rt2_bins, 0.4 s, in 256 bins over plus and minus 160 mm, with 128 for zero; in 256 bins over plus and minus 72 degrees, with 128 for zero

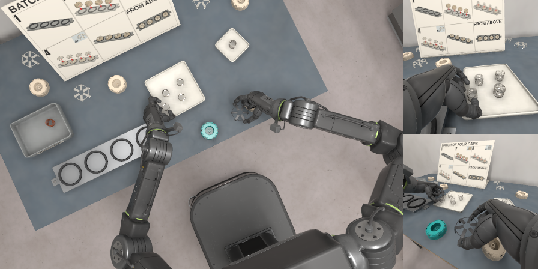R 476 -109 73, -7 64 -76, 99 12 0, 33, tips 13 7 105, 13 68 105, 6 38 53, -9 36 47, -18 35 43. L 590 97 23, 21 -53 -82, -93 -37 0, 22, tips 14 -16 90, 13 -63 92, 5 -37 62, -9 -34 55, -18 -33 50. Base. Camera 411 63 1149, 4 -3 -100, -39 -92 1

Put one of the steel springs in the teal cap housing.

0 128 128 128 128 128 128 197 128 128 128 128 128 128 128 128 128 128 128 128 128 128 128 128 128 127 128 128 128 189 128 127 128 128 130 128 128 128 128 128 128 128 128 128 128 128 128 128
